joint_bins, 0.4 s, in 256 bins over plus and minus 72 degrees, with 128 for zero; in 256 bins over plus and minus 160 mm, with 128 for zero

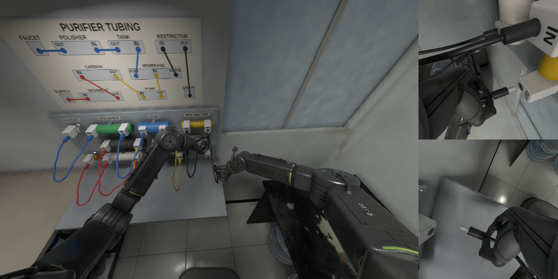R joints 60 29 -92 76 82 -41 146, 554 -28 112, 24 89 -40, -5 -39 -92, 0, tips 15 30 91, 16 44 92, 6 37 53, -8 36 47, -18 35 43. L joints 33 17 -28 96 62 -65 157, 588 -7 321, 51 -86 9, 7 15 99, 0, tips 15 -33 90, 16 -47 92, 6 -38 53, -8 -36 47, -18 -35 43. Torso joints 852. Base. Head 0 44. Camera 137 0 746, 72 0 -69, 0 -100 0

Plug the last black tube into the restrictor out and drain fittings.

128 128 128 128 128 128 128 0 128 128 128 128 128 128 128 128 128 128 128 128 128 128 128 129 127 128 126 127 129 128 0 128 128 128 128 128 128 128 128 128 128 128 128 128 128 128 128 128 128 128 128 128
